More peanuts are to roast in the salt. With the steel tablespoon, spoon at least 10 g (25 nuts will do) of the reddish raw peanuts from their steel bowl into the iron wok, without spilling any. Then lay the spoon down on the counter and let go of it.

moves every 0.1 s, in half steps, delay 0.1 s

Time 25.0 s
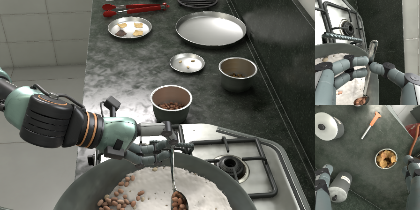C540 R401623285500600500565500576126t500425646i512574647m488574647e343591335 L504639385587544520548415480002t500512629i512493630m488493630e396616430

L502484494524516474500
L502482492524518474500
L500484492527518476500
L501482490527520476500
L501482490525520478500
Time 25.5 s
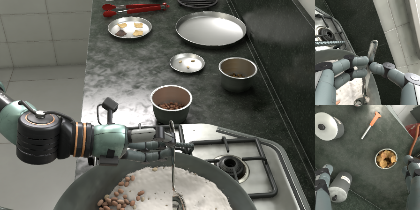C540 R401623285500600500565500576126t500425646i512574647m488574647e343591335 L505635382597520513524414455002t500512629i512493630m488493630e392619432

L501482490525520478500
L501482490525520480500
L499486490521518485500
L500488494513514489500
L500492498508508494500
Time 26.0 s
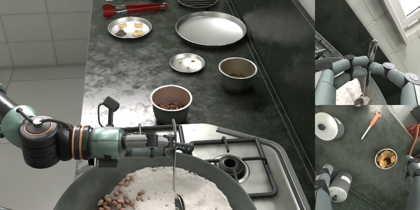C540 R401622286500600500565500576126t500425646i512574647m488574647e343591335 L506630378600501497499425434002t500512629i512493630m488493630e391622436

hold
hold
hold
hold
hold
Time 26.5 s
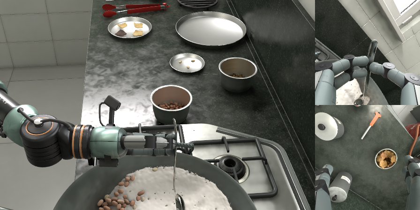C540 R401622285500600500565500576126t500425646i512574647m488574647e343591335 L506630378600499495496427432002t500512629i512493630m488493630e391622437

L498498504
hold
hold
hold
hold
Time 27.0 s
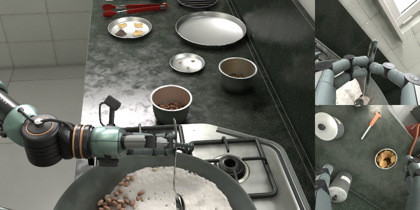C540 R401622286500600500565500576126t500425646i512574647m488574647e343591335 L506630378600499495496427432002t500512629i512493630m488493630e391622437

hold
hold
hold
hold
L497486524500490498500
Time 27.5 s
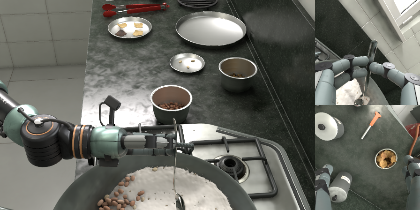C540 R401622286500600500565500576126t500425646i512574647m488574647e343591335 L506630378600499495496427432002t500512629i512493630m488493630e391622437

L497476548500480498500
L497462574500468498500
L496452594500458500500
L495448607498452502500
L493454607498452506500
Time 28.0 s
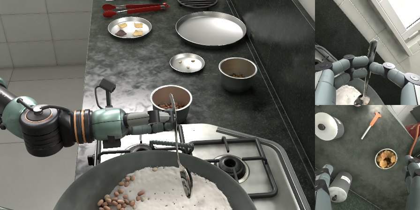C540 R401622286500600500565500576126t500425646i512574647m488574647e343591335 L506623392599499516510427433002t500512629i512493630m488493630e390623438

L495460607498454508500
L495466611499454512500
L499478610499458516500
L501490612501460518500
L505502610503464522500
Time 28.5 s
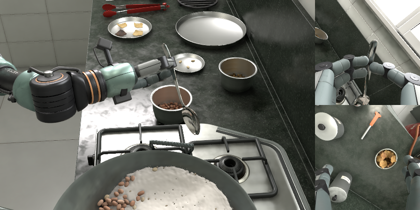C540 R401623285500600500565500576126t500425646i512574647m488574647e343591334 L505615420585507552541429443002t500512629i512494630m488493630e395623442

L507512612504466526500
L511520608504470528500
L513526607506472528500t500497499i500502499m500503499
L517530609506474530500t500498500i500502499
L517532605504478530500m500502500
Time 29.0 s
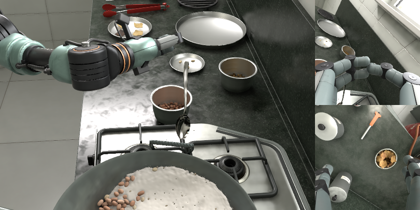C540 R401622286500600500565500576126t500425646i512574647m488574647e343591334 L507619449564521574570443456000t500507627i512496629m488496628e407621454

L510522569501488520500t500498500i500502500
Lm500502500
L496500500i500502500
hold
L496496498t500501501i500500501m500500501
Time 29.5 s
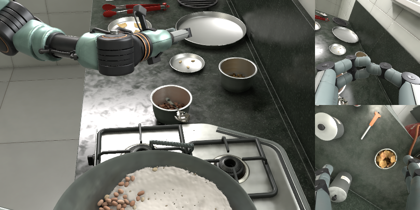C540 R401622286500600500565500576126t500425646i512574647m488574647e343591335 L509625463553528580581455462000t500506627i512497629m488497629e413619462

hold
Lt500500501
hold
L498506500492500502500t500503501i500497500m500497500
L498520498482498505500t500513502i500487501m500487501
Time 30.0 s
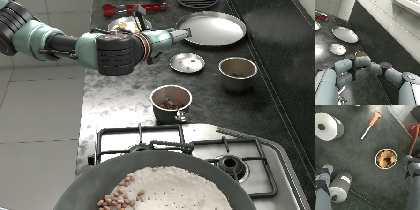C540 R401622286500600500565500576126t500425646i512574647m488574647e343591334 L509625463553528580581454462000t500507629i512496630m488496630e413619462

L502536500466496508500t500523501i500475501m500475501
L504552500453494513500t500522501i500480500m500480500
L504558500447494515500i500483499m500483499
L502558500445494515500
L504558500443494516500
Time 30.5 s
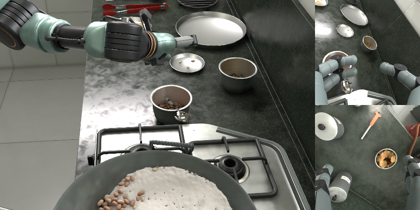C540 R401622286500600500565500576126t500425646i512574647m488574647e343591334 L510636462547555569586453480041t500531630i512473631m488473631e417616466

L504558500443494518500m500498500
L502558500445496517500
L502558500445496515500t500500499
L502560500443494516500
L502560500443494518500
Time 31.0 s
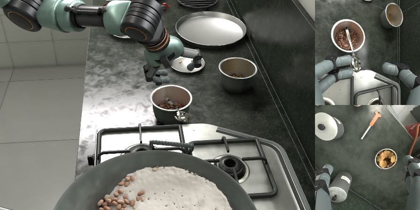C540 R401622286500600500565500576126t500425646i512574647m488574647e343591334 L511652461534587536592461506048t500533630i512468630m488468630e422611479

L502562502443496518500
L502562500443496516500
L502554500451494513500
L502546500459494511500
L500534500468498508500
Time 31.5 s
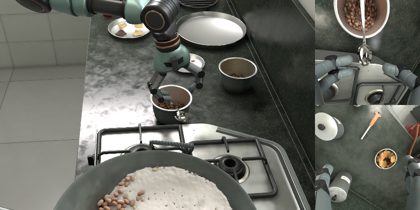C540 R401622286500600500565500576126t500425646i512574647m488574647e343591334 L512669461520598493595482525048t500533629i512468630m488468630e425606490

L500524500476498505500
L498514500486498503500
L496504498494500500500
L496498498
hold
